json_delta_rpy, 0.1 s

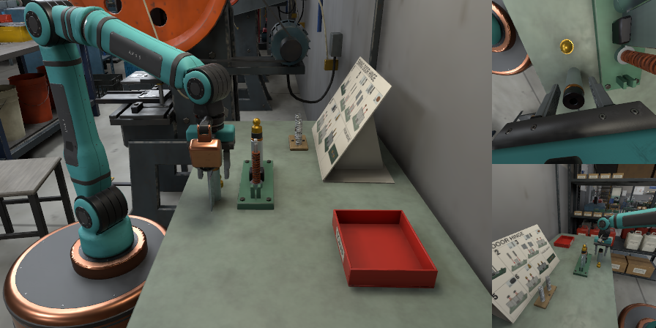R 487 -250 71, 0 0 -100, 100 -2 0, 55. Camera 609 -1116 498, -4 91 -42, 100 4 -2

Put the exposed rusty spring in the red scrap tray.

{"arm": {"position": {"x": 0.5, "y": 0.2, "z": 7.0}}}
